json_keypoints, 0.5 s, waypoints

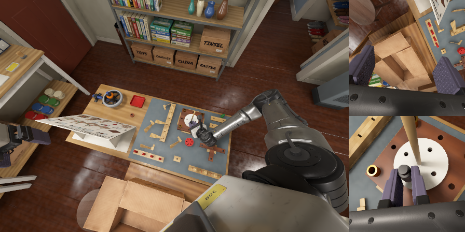R 337 -271 79, 78 -7 -62, -10 -99 -2, 17. L 475 287 501, 0 0 -100, 0 -100 0, 94. Base. Head -35 68. Camera 207 -33 833, 31 -22 -93, -57 -82 0
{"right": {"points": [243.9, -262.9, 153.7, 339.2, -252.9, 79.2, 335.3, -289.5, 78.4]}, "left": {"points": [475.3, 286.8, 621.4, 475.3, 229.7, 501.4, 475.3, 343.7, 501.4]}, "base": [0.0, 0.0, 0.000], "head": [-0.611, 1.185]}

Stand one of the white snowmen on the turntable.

{"right": {"points": [243.0, -262.0, 158.9, 337.9, -259.9, 84.9, 336.0, -279.9, 84.6]}, "left": {"points": [475.1, 286.8, 621.8, 475.2, 229.7, 501.9, 475.2, 343.7, 501.8]}, "base": [-0.1, 0.2, 0.000]}
